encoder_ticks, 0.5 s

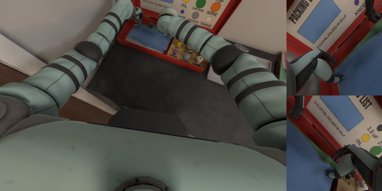R joints 72 14 -62 51 42 -79 100, 669 -46 40, 13 -4 -99, 95 -28 14, 38, tips 12 14 104, 18 65 105, 4 65 105. L joints 63 12 -13 39 40 -53 12, 722 129 39, 13 -4 -99, -95 28 -14, 39, tips 13 -14 104, 18 -65 105, 3 -64 105. Torso joints 253. Base. Head 8 66. Camera 110 9 549, 29 6 -95, 14 -99 -2
2864,2205,1338,2634,2528,1149,3188,38,12,14,104,18,65,105,4,65,105,2760,2183,1902,2489,2502,1447,2183,39,13,-14,104,18,-65,105,3,-64,105,253,0,0,2048,2139,2799

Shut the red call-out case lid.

2871,2199,1338,2610,2527,1166,3174,38,12,14,104,18,66,106,3,65,105,2784,2178,1901,2442,2506,1471,2163,38,13,-14,104,18,-65,105,3,-64,105,253,0,0,2048,2140,2798
